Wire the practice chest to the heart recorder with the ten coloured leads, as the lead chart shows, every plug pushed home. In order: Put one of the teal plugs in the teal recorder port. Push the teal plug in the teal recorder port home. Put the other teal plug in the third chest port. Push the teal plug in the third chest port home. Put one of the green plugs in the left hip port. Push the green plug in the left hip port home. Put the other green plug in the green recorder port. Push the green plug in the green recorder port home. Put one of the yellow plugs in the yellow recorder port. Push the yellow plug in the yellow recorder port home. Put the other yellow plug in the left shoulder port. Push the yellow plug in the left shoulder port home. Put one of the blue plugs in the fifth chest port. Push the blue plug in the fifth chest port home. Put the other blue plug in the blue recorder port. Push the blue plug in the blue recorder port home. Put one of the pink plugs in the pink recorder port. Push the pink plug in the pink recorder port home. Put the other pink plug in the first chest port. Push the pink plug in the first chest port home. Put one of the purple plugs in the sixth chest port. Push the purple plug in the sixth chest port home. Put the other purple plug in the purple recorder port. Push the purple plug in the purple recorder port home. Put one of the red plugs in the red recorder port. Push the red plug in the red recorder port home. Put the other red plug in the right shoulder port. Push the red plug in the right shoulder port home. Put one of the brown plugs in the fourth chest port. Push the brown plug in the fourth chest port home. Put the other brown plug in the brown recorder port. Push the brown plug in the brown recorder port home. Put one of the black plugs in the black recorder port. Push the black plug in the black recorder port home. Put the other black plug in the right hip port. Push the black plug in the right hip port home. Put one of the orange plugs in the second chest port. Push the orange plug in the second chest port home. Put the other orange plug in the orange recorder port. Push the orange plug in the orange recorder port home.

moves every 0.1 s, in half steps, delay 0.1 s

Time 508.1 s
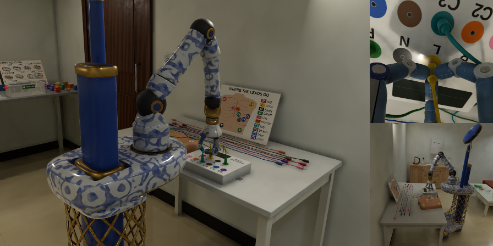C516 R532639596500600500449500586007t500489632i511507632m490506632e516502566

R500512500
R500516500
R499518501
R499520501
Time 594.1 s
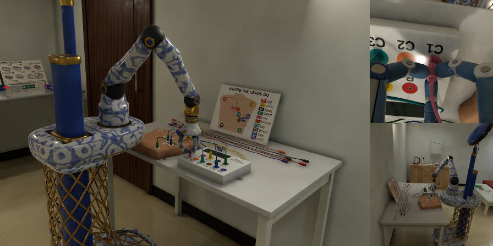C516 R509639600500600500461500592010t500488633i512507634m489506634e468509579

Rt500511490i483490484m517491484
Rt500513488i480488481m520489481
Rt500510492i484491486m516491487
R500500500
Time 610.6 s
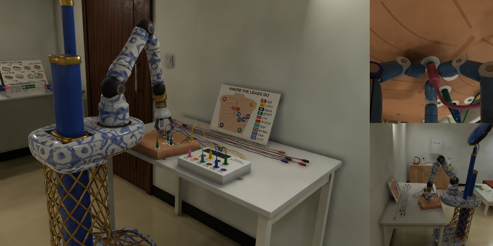C516 R475640670512599491579485440019t500482632i515509633m485508633e450501657

R504498496517500520500
hold
hold
R499500501t500503500i497499500m503499500
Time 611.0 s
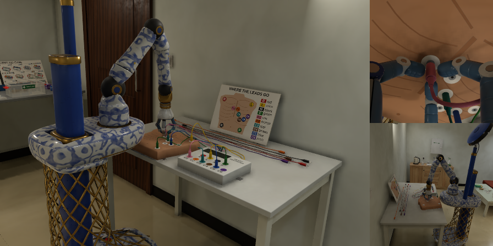C516 R475640670501600500580500439019t500482632i515509633m485508633e462501644

Rt500505500i495497500m505498500
hold
Rt500504500i495497500m505497500
Rt500499500i500500499m504497500
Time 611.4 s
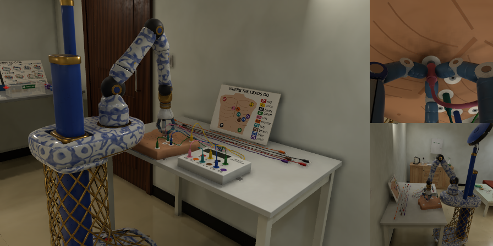C516 R475640670500600500580500439011t500486633i512507633m489507633e463501643

Rm504497500
Rt500504498i494496496m505497497
Rt500511493i485491489m512493489
Rt500514491i482489486m515491485
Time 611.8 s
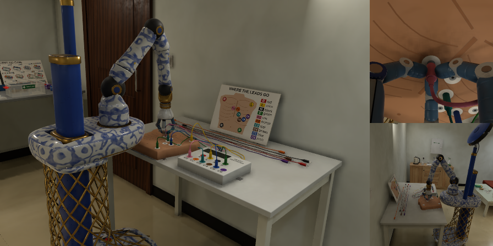C516 R475640670500600500579500439008t500486633i511507633m492505633e463501643

hold
R500500500
R500504500t500513491
R499508499
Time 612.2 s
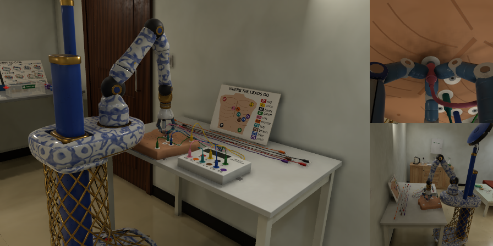C516 R475640670500600500579500439007t500487632i511507633m492505632e463501643

R499512499t500514490i480488483m517490484
R500516500t500516489i479487481m518489482
R500518500t500517487i477486479m520488480
R500518500
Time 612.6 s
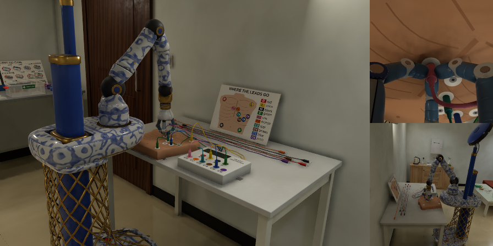C516 R475641670500600500579500439007t500487632i511507632m492505632e463502644

hold
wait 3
R500510500t500512492i483490486m514492487
R500506500t500501497i496497495m501499496
R500504500t500494501i505502500m492504501
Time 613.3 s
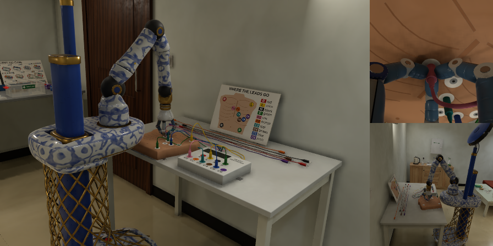C516 R475642670500600500580500439007t500487632i511507632m492505631e463502645

Rt500492501i507503500m490505501
Rt500492502i508504502m489506502
Rt500496500m495503501
Rt500499500i501501501
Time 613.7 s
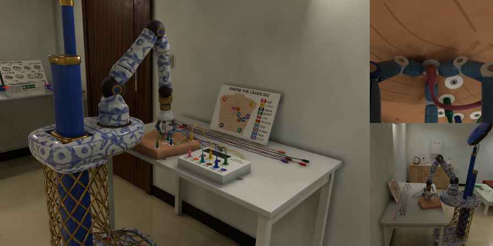C516 R475642670500600500580500439025t500479633i517510632m482510632e464503645

Rt500501500
R501496499m501499500
R499478499e496486476
R497454500
R493430507501500501500
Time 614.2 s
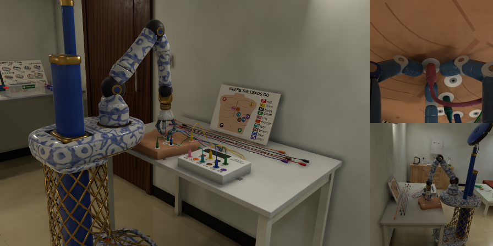C516 R475640670500600500580500439025t500480633i518510633m482510632e463501643

R489418520503502503500
R494426548504504507500
R502444576506504509500t500502500i497498499m502499500
R511466596506504509500t500505500i495497499m504498500
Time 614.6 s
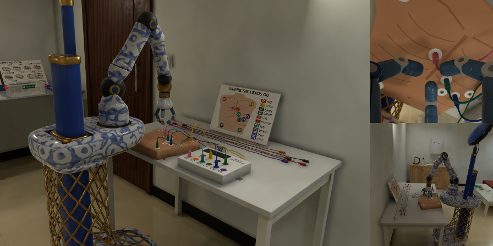C516 R474625675499600502579502438024t500480633i517510633m483510632e456494633

R513482605506504509500i495497500e537528531
R516494605506504509500t500504500m504498500e544536538
R519498605507504507500t500501499i498498499m503499499e539540546
R518502606507504504500t500501500i499500500m501499500e535544550
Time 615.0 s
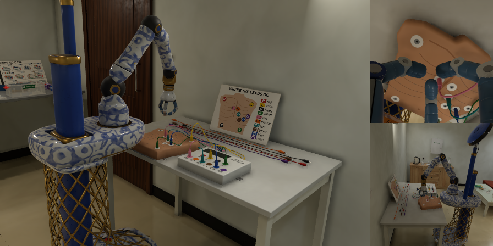C516 R476619696493600505576509436015t500485633i513507633m486508632e462499639

R516508605507504504500t500501499i497498498m502499499
R515518603508504506500t500504498i494497497m505497497
R515528601508506506500t500501501i501500501m500500501
R512540598508506506500t500500501
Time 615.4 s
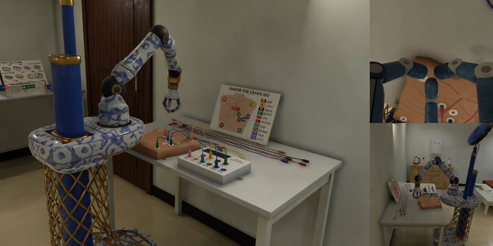C516 R480621719488599510574515434009t500486631i510506631m489506631e469510651

R511548593508504506500
R511554591507504504500
R509556586507504504500
R508552576508504503500
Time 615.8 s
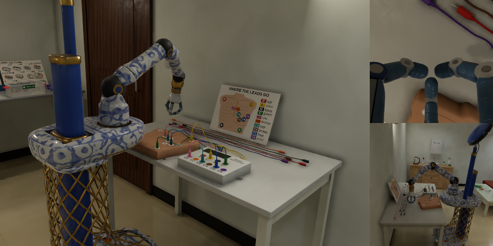C516 R482631740483598514570522432011t500487632i512507633m488507633e473526665

R508544565507504501500
R505532551507502501500
R503524537
R503514520
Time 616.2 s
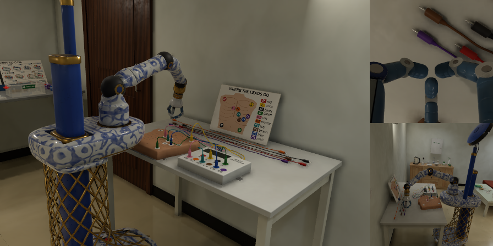C516 R483640754481596518568526432012t500486632i512507633m488507633e474542674

hold
hold
hold
R493512513508502509500e517522492
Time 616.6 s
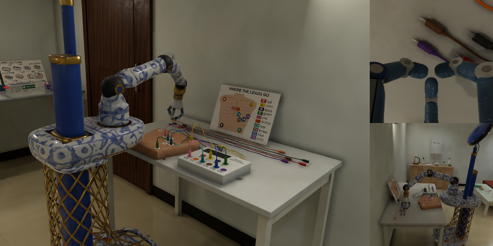C516 R484642757481596519568527432012t500486632i512507633m488507633e473545676

R483526525518502519500
R480536528524500524500
R479538527525500523500
R487530518517500514500
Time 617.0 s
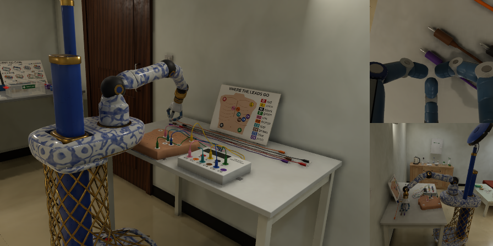C516 R480646762471591529564541435012t500486632i512507633m488507633e478552674

R496522507
R499518501
R500516500
R499510499
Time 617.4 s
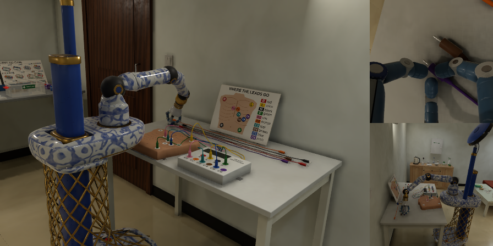C516 R478652764465587536561550438012t500486632i512507633m488507633e480559673

R496504496i499501499
R489500489
R485500482t500497500i501502499m498502499
R490500487503502503500t500494500i505504499m495504499
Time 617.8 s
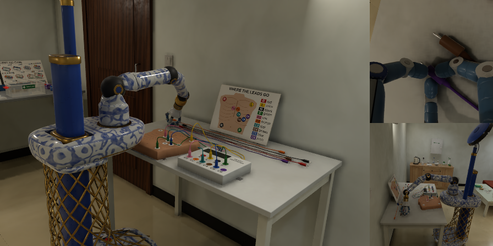C516 R477653763465587536561550439012t500486632i513507633m487507633e480558673

R497502494506500506500t500494500
R501502499506500506500i504502500
R501502499506500506500m499500501
R500502497506500506500i500500501
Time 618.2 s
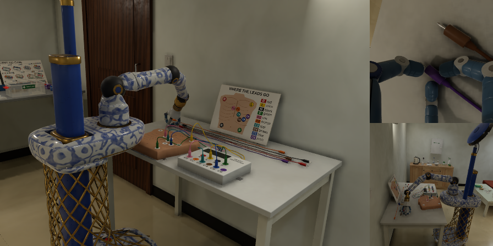C516 R476653762463584539559553440024t500480632i517510632m483510632e483558670

R501504499506500506500
hold
hold
Rm500502500
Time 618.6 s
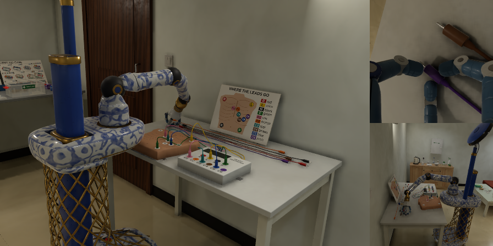C516 R476653761460582541557557442023t500480632i517509632m483509632e485560668

hold
R497504500500498500500t500503500i498499500m503500500
R499504499500492500500t500505500i496498500m504499500
R499506499500486500500t500505500
Rt500504500i496498500m504499500
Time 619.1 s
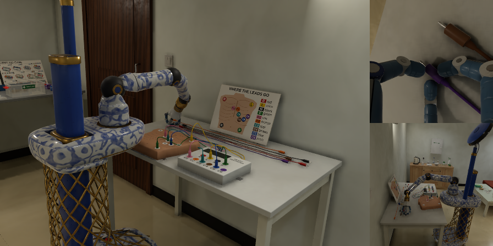C516 R476653761459582540559557443019t500482632i516508632m484508632e484560668

R500506500t500504500i496499500m504499500
R500506500t500499500i496499500m504499500
Rt500499500i500501500m500501500
R499498499t500501499i497499498m503500499
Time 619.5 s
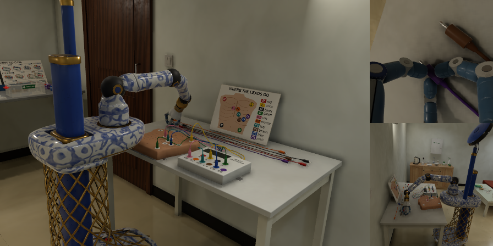C516 R476653761458582539561557445012t500485632i513506633m488505632e484562669

R499488499t500504498i495499497m505500497
R501470496i494498497m505499497
R501458493
R500456492m506498497
